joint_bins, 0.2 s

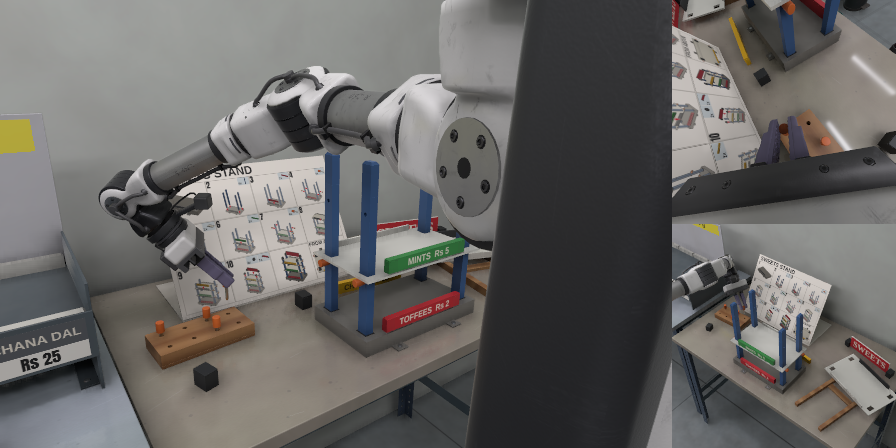R joints 13 95 -124 60 -87 101 153, 821 -11 100, -23 -63 -74, -94 34 -1, 13. Torso joints 663. Base. Camera 69 283 457, 77 -56 -31, -58 -81 1

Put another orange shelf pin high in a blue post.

140 146 136 149 133 131 125 1 128 128 128 128
